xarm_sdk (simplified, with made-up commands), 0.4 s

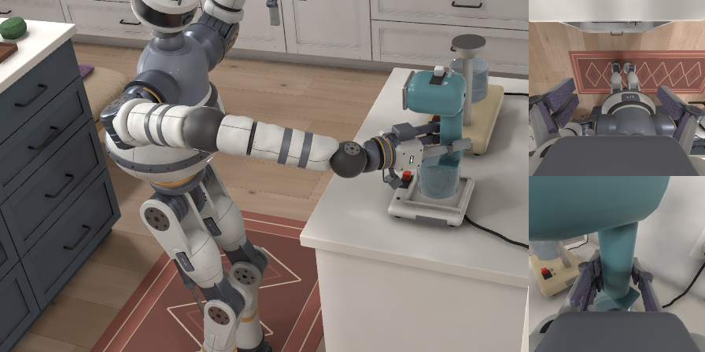R 681 -115 1066, 70 70 -14, 71 -71 0, 40. L 273 70 1217, 0 0 -100, 0 -100 0, 120. Camera 934 -1403 1944, -38 72 -58, 91 39 -12
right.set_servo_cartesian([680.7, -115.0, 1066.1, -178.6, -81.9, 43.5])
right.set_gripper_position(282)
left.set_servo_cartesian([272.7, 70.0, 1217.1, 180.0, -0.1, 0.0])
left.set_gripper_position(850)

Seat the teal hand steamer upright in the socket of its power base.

right.set_servo_cartesian([680.4, -115.1, 1057.3, -177.2, -81.8, 42.1])
right.set_gripper_position(171)
left.set_servo_cartesian([272.2, 70.0, 1217.2, 180.0, -0.1, 0.0])
